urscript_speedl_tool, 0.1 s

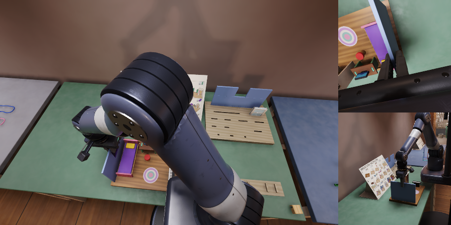R -236 626 249, 1 100 0, -100 1 9, 9. Base. Head 5 55. Camera 787, 0 82 57, 100 0 0

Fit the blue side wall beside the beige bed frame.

speedl(in_tool([-0.003, 0.001, -0.005, 0.00, 0.00, 0.00]), a=5)
rq_move(216)
set_base([0.000, 0.000, 0.00])
set_head([0.00, 0.00])
